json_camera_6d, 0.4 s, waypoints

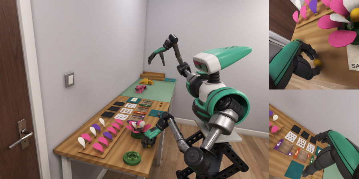R 172 -203 1390, -5 95 30, -95 -14 29, 96, tips 15 -12 123, 21 106 124, 4 106 125, -13 107 122, -28 104 102. L 91 356 1136, -4 96 29, 97 -3 24, 27, tips 15 -27 123, 23 -69 125, 7 -69 124, -10 -40 65, -21 -39 59. Base. Camera 695, 5 -95 -30
{"right": {"position": [0.172, -0.203, 1.390], "rotation": [-0.320, 0.266, -0.909, -0.946, -0.145, 0.291], "gripper": 0.096, "thumb": [0.015, -0.012, 0.123], "index": [0.021, 0.106, 0.124], "middle": [0.004, 0.106, 0.125], "ring": [-0.013, 0.107, 0.122], "little": [-0.028, 0.104, 0.102]}, "left": {"position": [0.091, 0.356, 1.136], "rotation": [-0.235, -0.291, 0.927, 0.971, -0.026, 0.238], "gripper": 0.027, "thumb": [0.015, -0.027, 0.123], "index": [0.023, -0.069, 0.125], "middle": [0.007, -0.069, 0.124], "ring": [-0.010, -0.040, 0.065], "little": [-0.021, -0.039, 0.059]}, "base": [0.000, 0.000, 0.000]}

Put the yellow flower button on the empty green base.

{"right": {"position": [0.172, -0.203, 1.390], "rotation": [-0.320, 0.266, -0.909, -0.946, -0.145, 0.291], "gripper": 0.096, "thumb": [0.015, -0.012, 0.123], "index": [0.021, 0.106, 0.124], "middle": [0.004, 0.106, 0.125], "ring": [-0.013, 0.107, 0.122], "little": [-0.028, 0.104, 0.102]}, "left": {"position": [0.091, 0.365, 1.140], "rotation": [-0.235, -0.293, 0.927, 0.971, -0.025, 0.238], "gripper": 0.031, "thumb": [0.015, -0.025, 0.125], "index": [0.024, -0.069, 0.126], "middle": [0.006, -0.068, 0.126], "ring": [-0.010, -0.040, 0.066], "little": [-0.022, -0.039, 0.059]}, "base": [0.000, 0.000, 0.000]}
